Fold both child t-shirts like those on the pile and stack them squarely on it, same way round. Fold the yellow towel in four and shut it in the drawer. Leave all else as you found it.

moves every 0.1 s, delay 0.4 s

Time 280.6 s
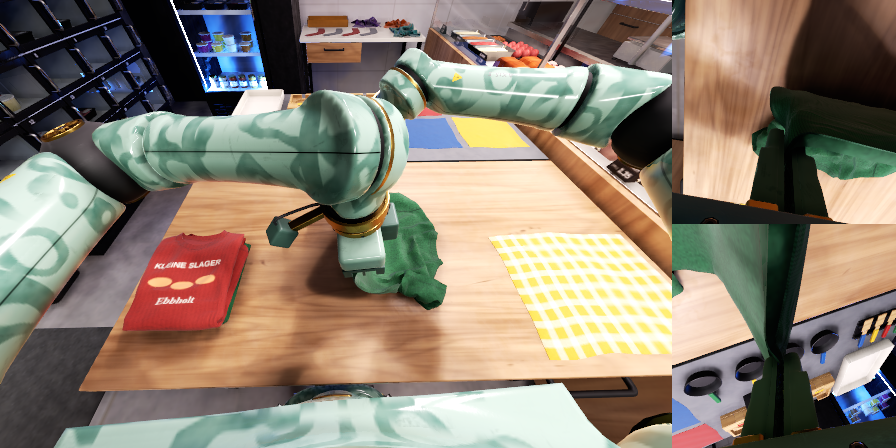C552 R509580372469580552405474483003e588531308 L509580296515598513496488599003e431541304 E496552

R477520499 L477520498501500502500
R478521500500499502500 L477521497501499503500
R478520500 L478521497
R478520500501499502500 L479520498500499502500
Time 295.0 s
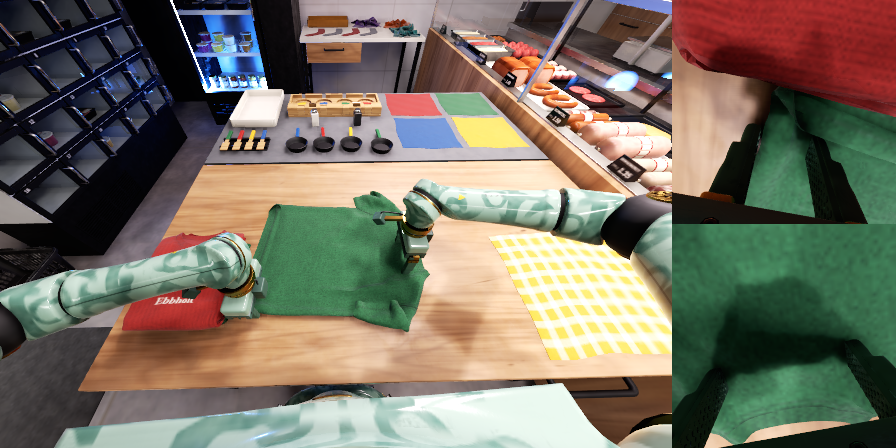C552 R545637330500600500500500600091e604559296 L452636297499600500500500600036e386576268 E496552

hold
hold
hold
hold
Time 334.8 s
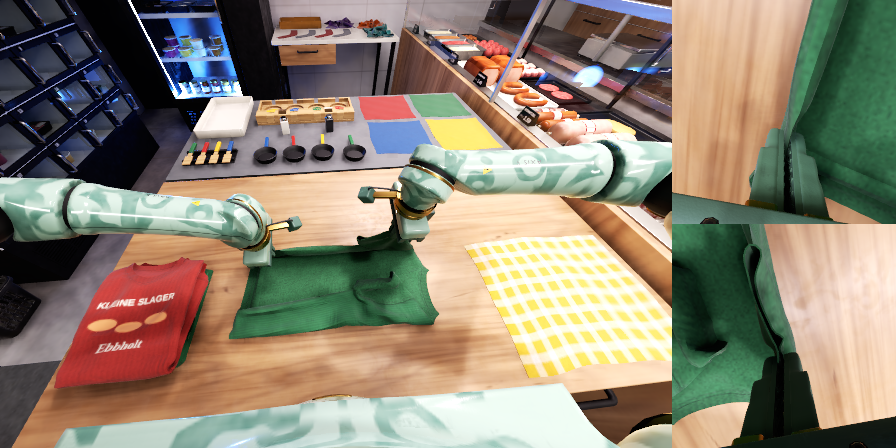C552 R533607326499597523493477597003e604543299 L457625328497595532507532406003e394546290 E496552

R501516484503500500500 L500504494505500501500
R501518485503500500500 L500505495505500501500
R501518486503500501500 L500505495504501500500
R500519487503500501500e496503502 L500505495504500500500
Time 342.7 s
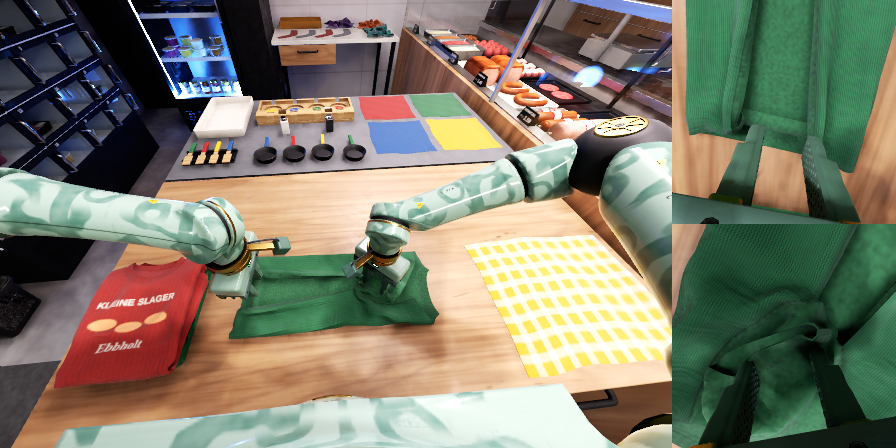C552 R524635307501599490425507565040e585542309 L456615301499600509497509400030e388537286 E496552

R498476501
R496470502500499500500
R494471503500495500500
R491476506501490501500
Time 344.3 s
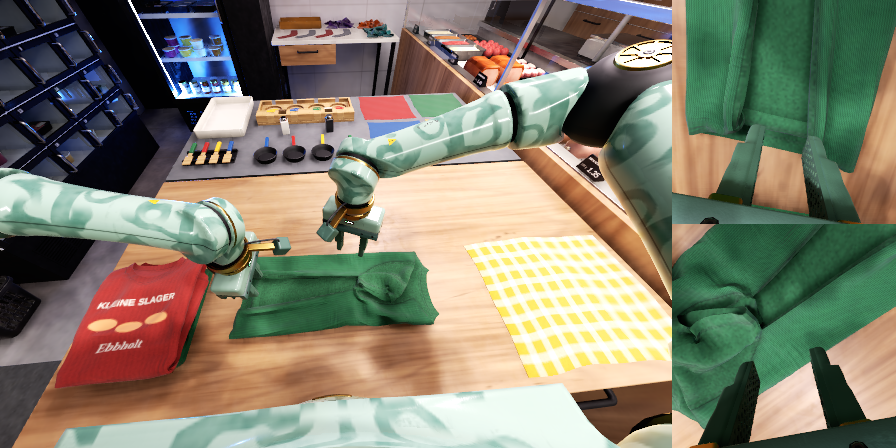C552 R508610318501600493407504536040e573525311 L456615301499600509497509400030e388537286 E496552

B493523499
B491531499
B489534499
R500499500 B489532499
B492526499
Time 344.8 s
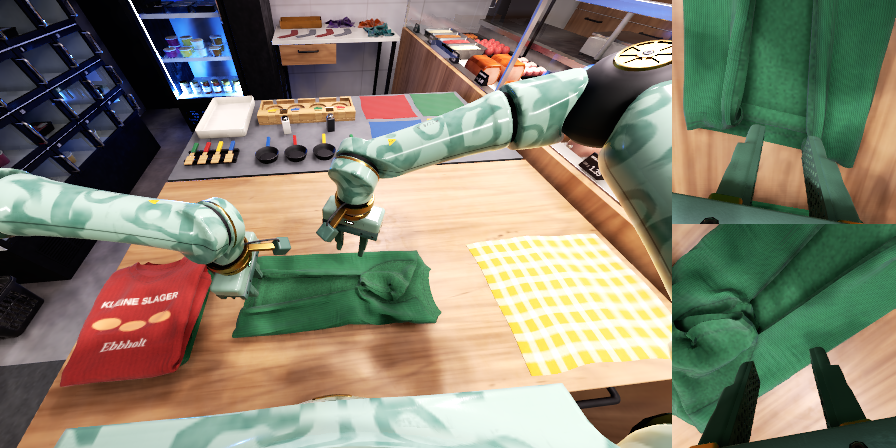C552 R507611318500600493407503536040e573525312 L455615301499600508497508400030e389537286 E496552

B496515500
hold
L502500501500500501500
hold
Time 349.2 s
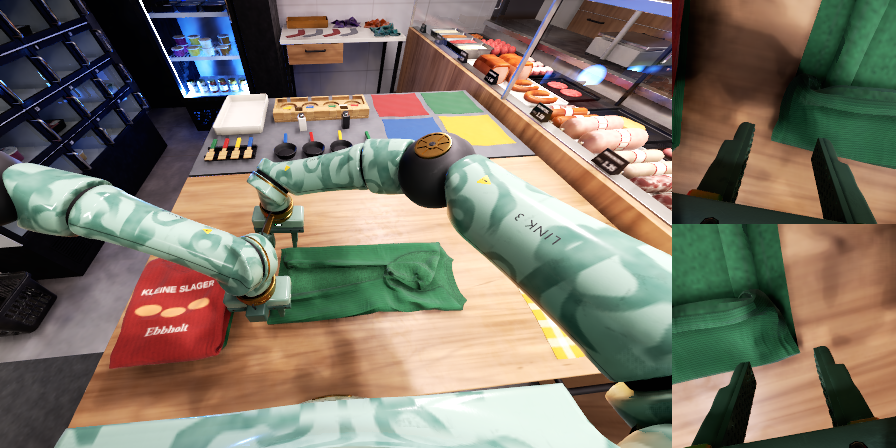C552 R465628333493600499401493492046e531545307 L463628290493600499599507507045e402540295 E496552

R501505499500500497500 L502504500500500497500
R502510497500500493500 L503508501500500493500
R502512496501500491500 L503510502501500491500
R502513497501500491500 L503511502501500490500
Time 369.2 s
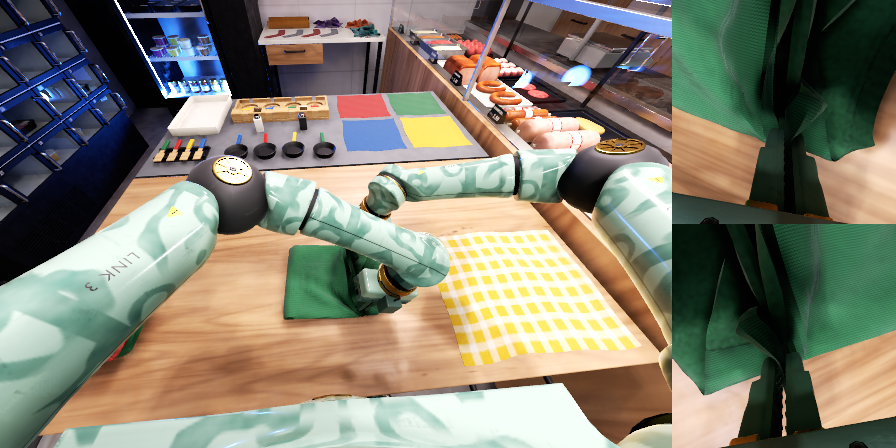C552 R508629333466594498406466494005e587548308 L514629294465594498593535506003e468547299 E496552

R500499500
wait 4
R500500500500499500525 L500500500500499499527
R502500501 Le495505501
R506500501 L505499500500500498500
R510499500500500498500 L511498501500500497500e502508498
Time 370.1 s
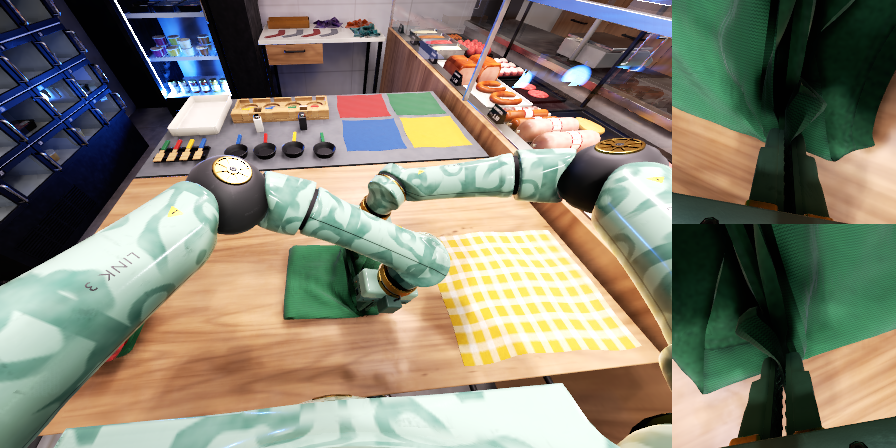C552 R508629334466594498406466494005e587548308 L514629294465594498593535506003e468547299 E496552

R514497500501500496500 L515497501501500496500e502507498
R517495500501500494500 L516496500501500494500
R518492500500500491500 L516492500501500491500
R517488501500500489500 L514487501501500489500
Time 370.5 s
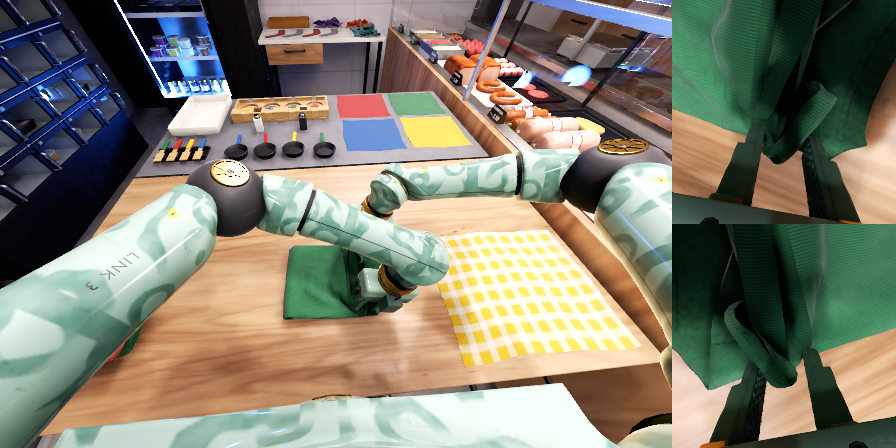C552 R510629334466594497406466493030e588548307 L516629294467595498594533506030e467549299 E496552

R513482501501500488500 L511482501501500489500
R509478500501500488500 L506478500501500489500
R500474499501500489500 L497475499500500489500
R490473498500500491500 L487474499500500491500
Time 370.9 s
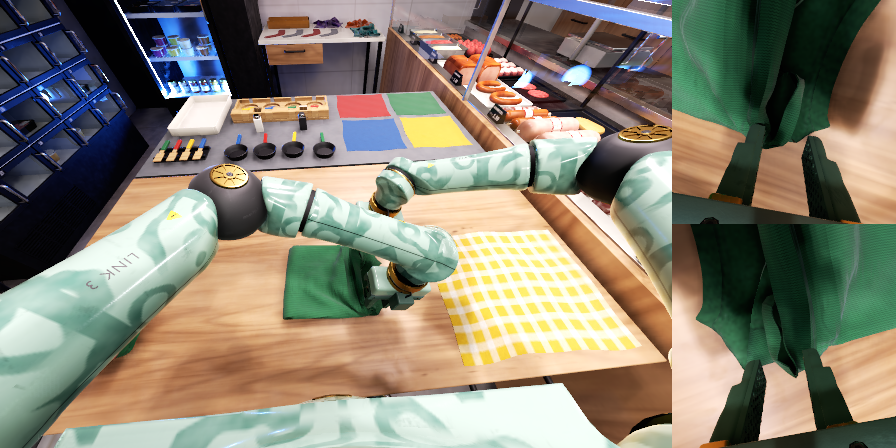C552 R517626335477597498403477493030e590543307 L523626295478598499597522507030e466550299 E496552

R478477497500500493500 L476479498500500493500
R474484497500500495500 L472485497500500495500
R483491498500500497500 L481492498
R494497500 L494497499
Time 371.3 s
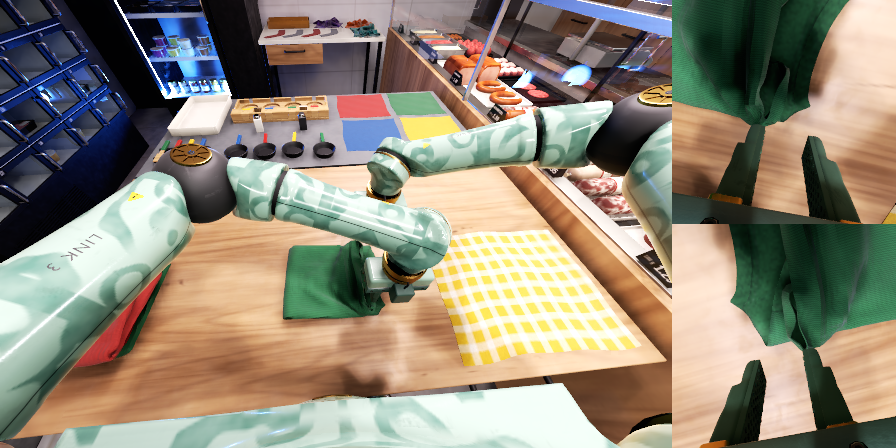C552 R519616335493600500400493493030e585533309 L523616295494600500600506507030e458546302 E496552

R501500500
hold
hold
hold
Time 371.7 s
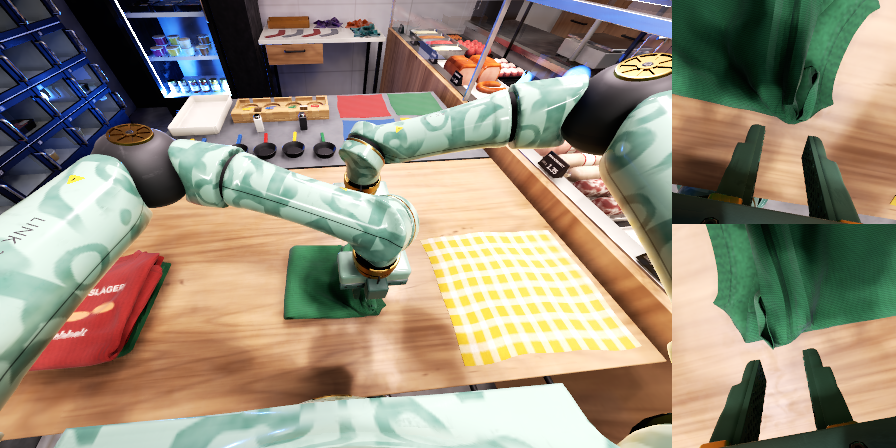C552 R512610334500600500400500493030e576528311 L515610294501600500600499507030e444542304 E496552

R493499500 L492500500
R484500500500500500504 L484500500500499500504
R474501499 L474500499
R468501498500500500506 L468501499500500500507
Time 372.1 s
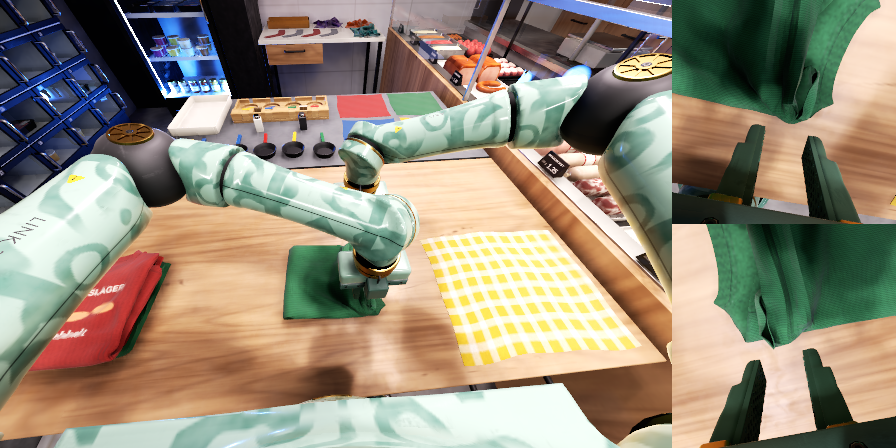C552 R512611334500600500400500493030e575528311 L515610294500600500600500507030e444542304 E496552

R466501498 L466501500
R466502499500500500503 L466501499500500500503
R466504499 L466502498
R467505498 L466504498
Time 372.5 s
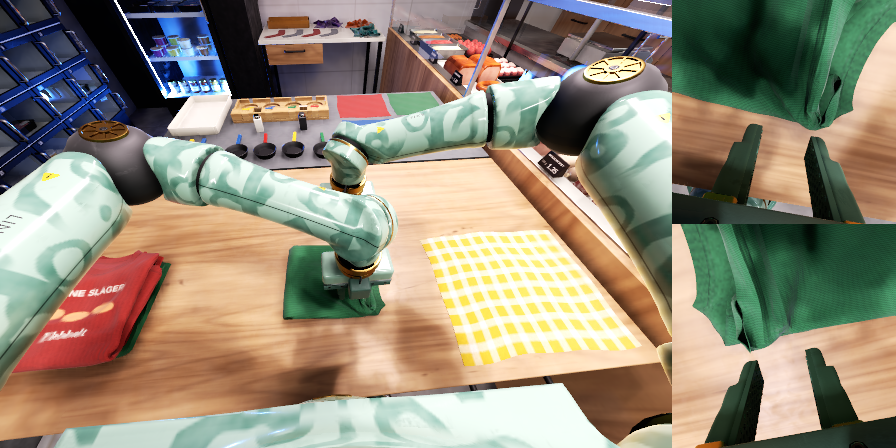C552 R503611334500600500400500493037e569529312 L506610294500600500600500508037e437541304 E496552

R468508497501500499500 L467507497500500499500
R469511497501500497500 L469511497500500497500
R470515497500500497500 L471515497500500497500
R473517498500500497500 L473518497500500497500e467519482
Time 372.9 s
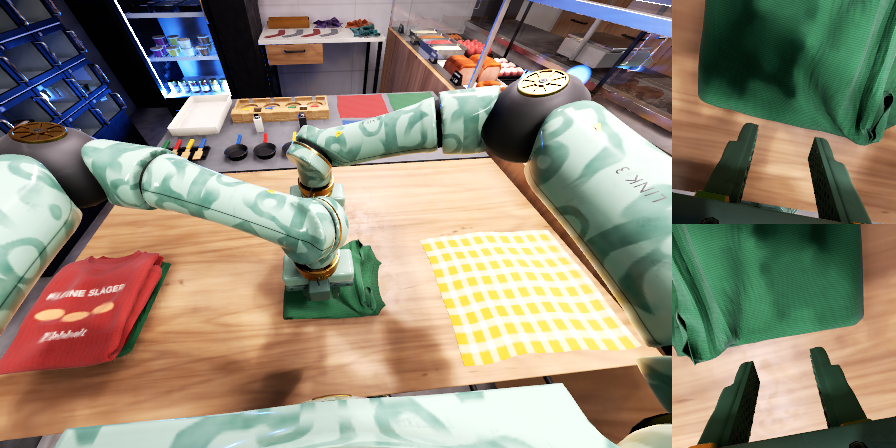C552 R488613334501600500400500493040e554532313 L491611294501600500600499507040e422540303 E496552

R480515499501499498500 L480516498500500498500e474518484
R487511499501500499500 L487512498500500499500
R494506499501500499500 L494506499
L498501500500500500500
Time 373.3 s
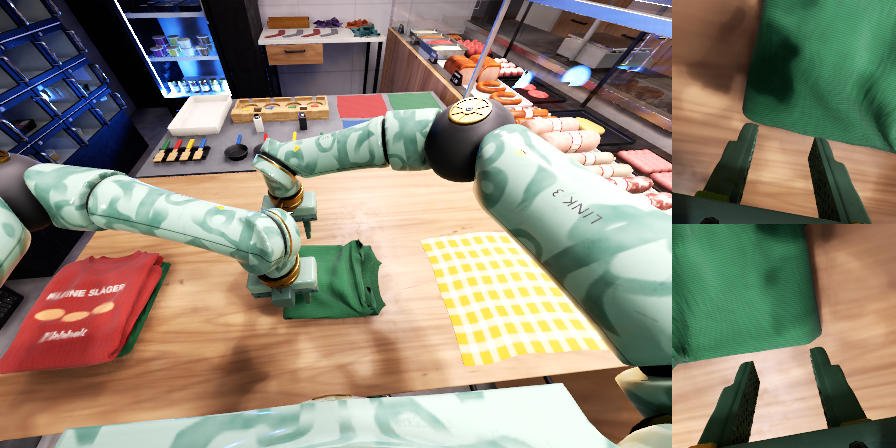C552 R474618332505600499400505493040e538537310 L477617293505600501600495507040e406545297 E496552

hold
hold
R501507499500500499500 L502508499500500498500
R503516498500500497500 L502516500501500496500
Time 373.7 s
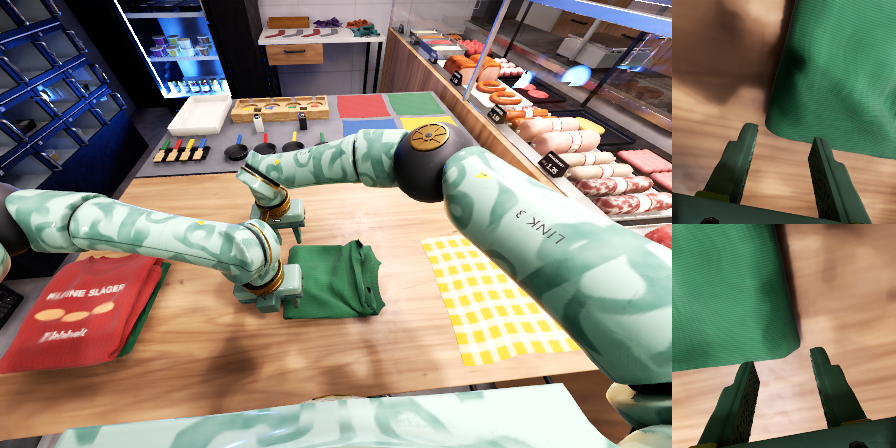C552 R469623332507600500401507493040e528542307 L472622293507600500599493507040e398550291 E496552

R503519498500501496500 L502519500501500496500
R503519499500501495500 L502519500501501496500
R502519499 L502519499500501497500
R500518499 L500518499
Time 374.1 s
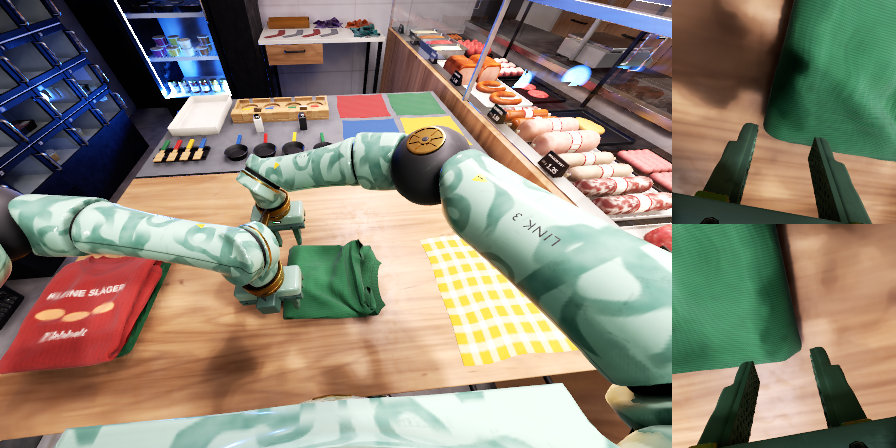C552 R469625332508600500401508493040e528543306 L472624293509600500599491507040e397552291 E496552

R500510500 L500510499
hold
L500500499
hold
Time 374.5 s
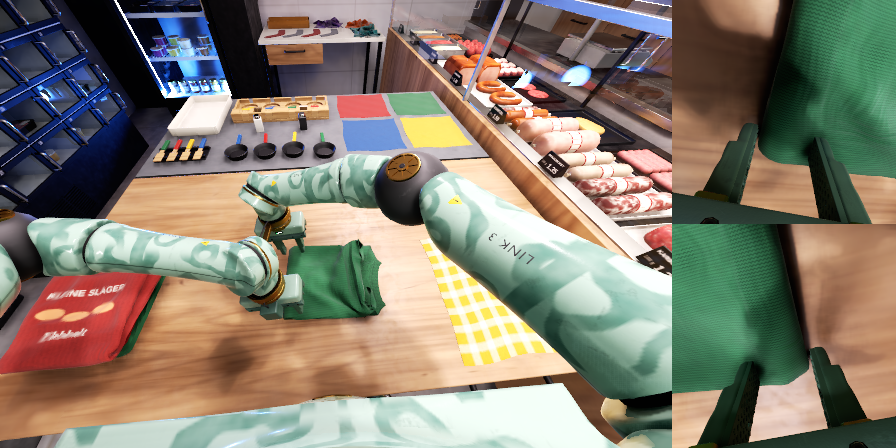C552 R471634331514599500401514494040e523549303 L473633293514599501599486506040e396559288 E496552

R500500500
hold
R501501499 L501500500
R501502499 L501501500
R501503500 L500502499
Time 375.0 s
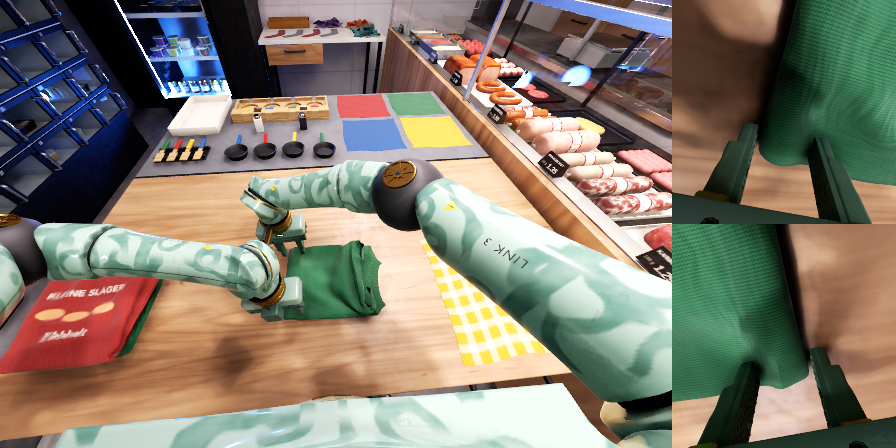C552 R470635332514599500401514494040e523551303 L473635293514599501599486506040e396561287 E496552

R500502500 L500502499
R500502500
R501502500501500500494 L501501500500500500494
hold
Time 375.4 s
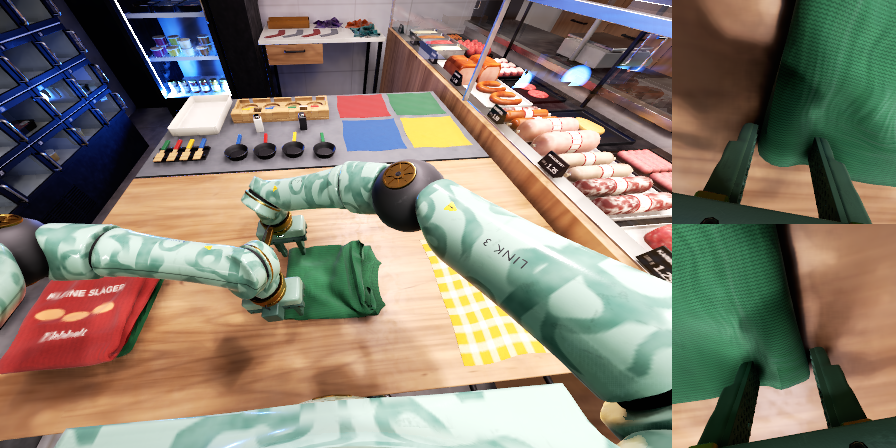C552 R471636332514599500401514494040e523551303 L473635293514599501599486506040e396561287 E496552

R502500500500500500490 L501500500500500500494
R502501500 L502501500
R502502500500500500491 L502502500500500500492
R502502500 L502501500
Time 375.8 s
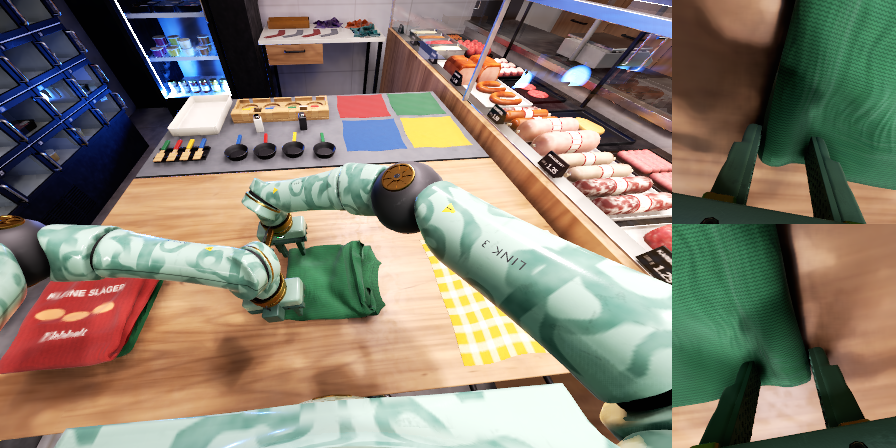C552 R471637332514599501401514494035e522552303 L473636293514599501599486506035e396561287 E496552

R502502500500500501495 L501502500500500501494
R502502500 L502502501
R503502500500500500491 L502502501500500500492
R503502500500500500491
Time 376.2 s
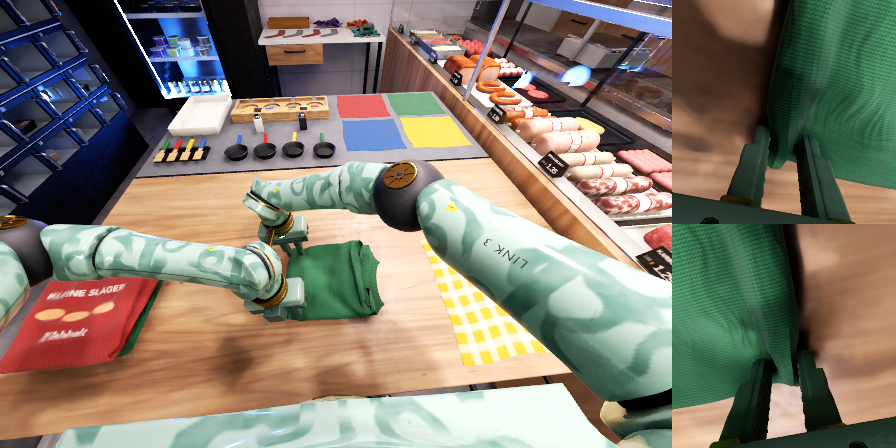C552 R472637332514599501401514494021e523552303 L474636293515599501599485506022e396562287 E496552

R503503501 L501502500500500501495
R503502501 L502502500
R503502500500500500494 L502502500500500500495
R503503500500500500494 L502502500500500500495
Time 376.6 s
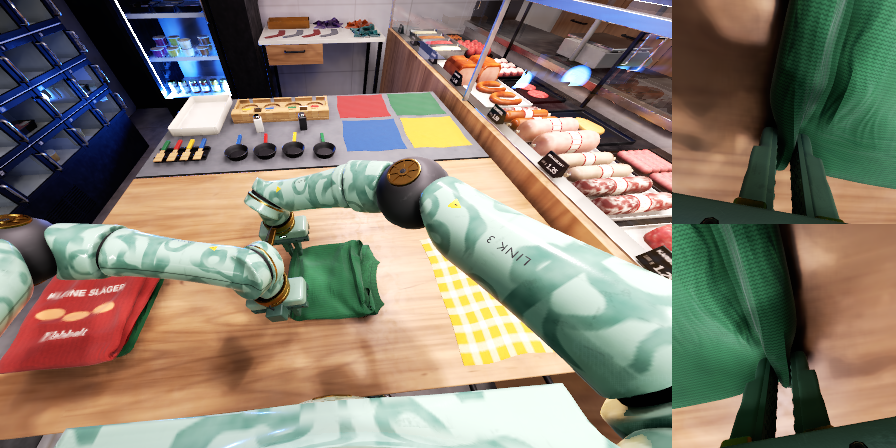C552 R472636332514599501401514494012e524551304 L475635293515599501599485506012e397562288 E496552

R503503500 L502502500
hold
hold
hold
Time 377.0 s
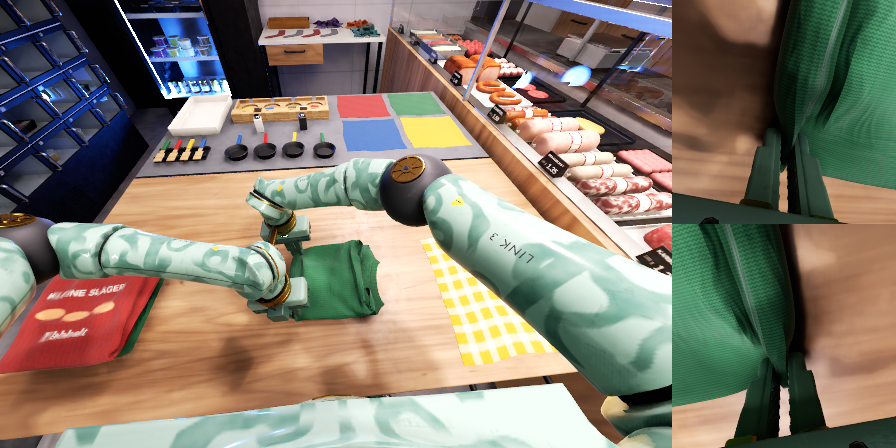C552 R473636332513599501401513494008e525550304 L475635293514599501599486506008e398562288 E496552

R502496500 L502496500499500500500
R503488500 L503489500499499501500
R505479501500499501500 L506479500499499502500
R507471500500499502500 L508471500500500502500
R509468500500500502500 L510469500500500502500
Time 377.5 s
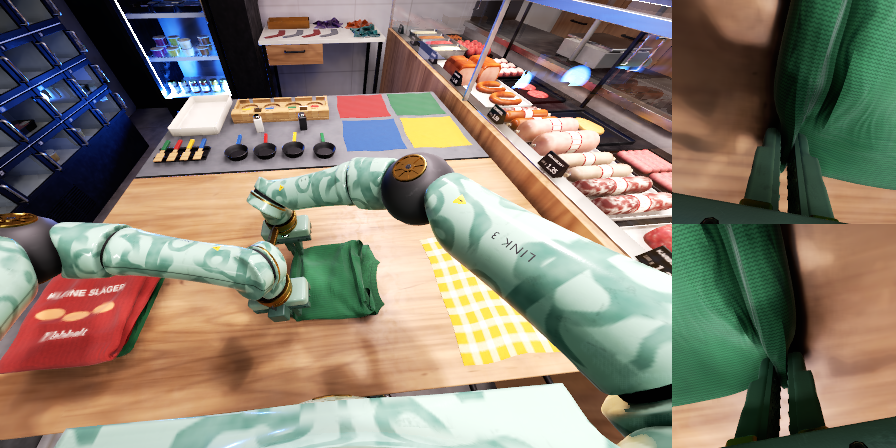C552 R473636332513599501401514494008e526550305 L476635293514599501599486506008e398562289 E496552

R510469500499501502500 L511470501499500502500
R512470501499500502500 L512471502499500503500
R515472502499500502500 L514471502500500503500
R517472501500500503500 L516472502500501502500
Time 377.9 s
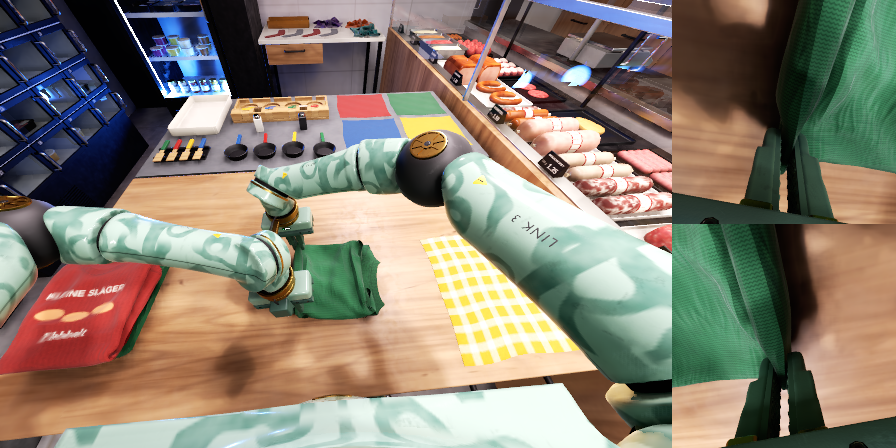C552 R475627332512599501401512493008e531543308 L478627293512599501599488507007e401556292 E496552

R517473501500500502500 L517473502499501502500
R517473502499500502500 L518473502500500503500
R517473502499500502500 L518473502
R518473502500500502500 L518473503500500502500
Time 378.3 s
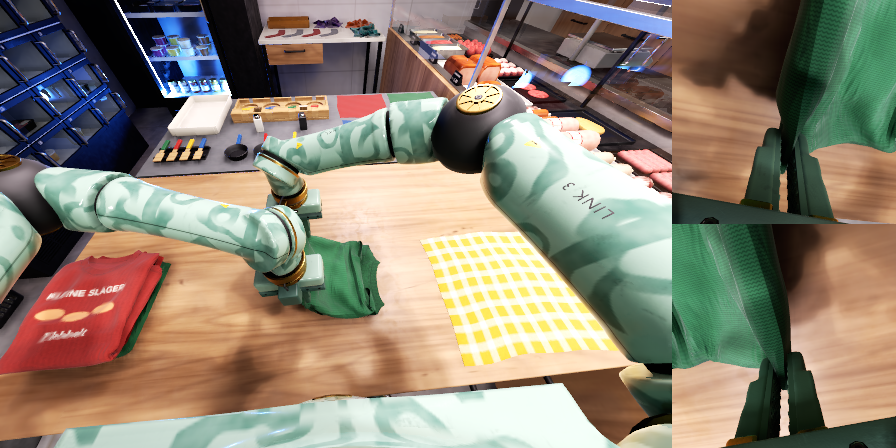C552 R481614333509600500401509493008e540533311 L483613294508600500599492508007e408545298 E496552

R517472502 L517473503
R517472502499501501500 L517473503500500501500
R517473502 L516473503500501501500e516483501
R518474503500502501500 L516473503500502501500
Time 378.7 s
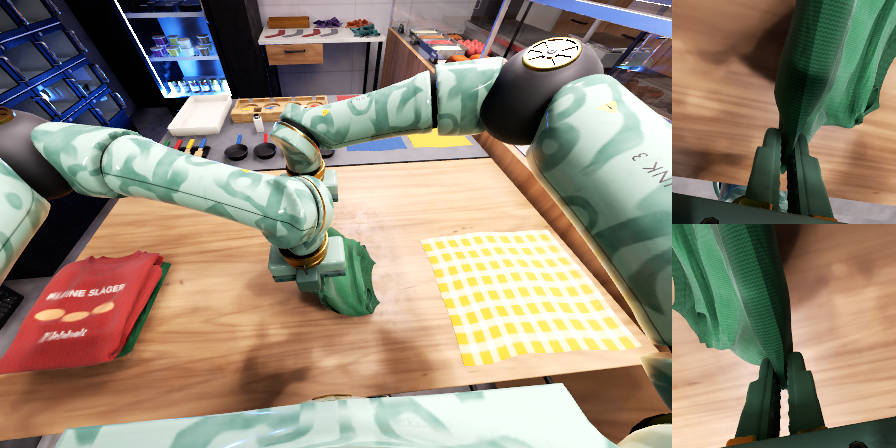C552 R488602333505600500400505493008e551524312 L491602295505600500600495507007e417534301 E496552

R518473503500502501500 L515473504500502501500
R518473503500503501500 L514474504500503501500
R517474504500505501500 L511475504500505501500
R515478506500508502500 L504478507500508502500
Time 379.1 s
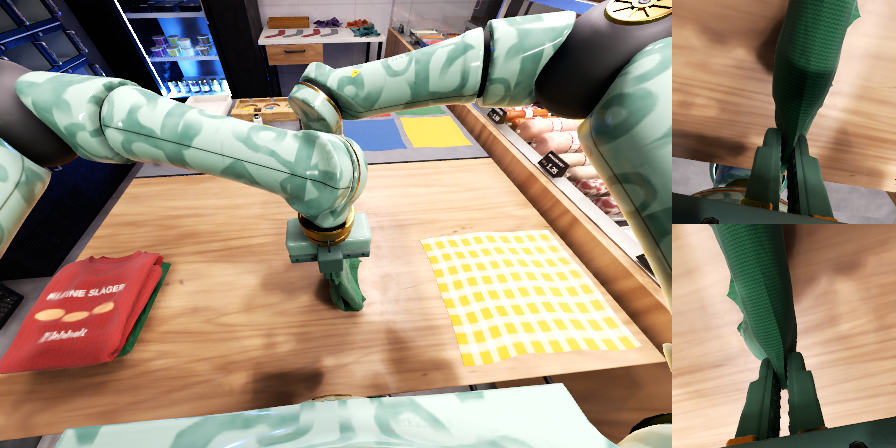C552 R496590335503600500400503494008e560516310 L499590296503600500600497506007e425525302 E496552

R511482508500510503500 L497482509500511503500
R509488508500512503500 L492488509500512503500
R507493507500513502500 L489493509501513503500
R506495506500514502500 L489496509501513503500
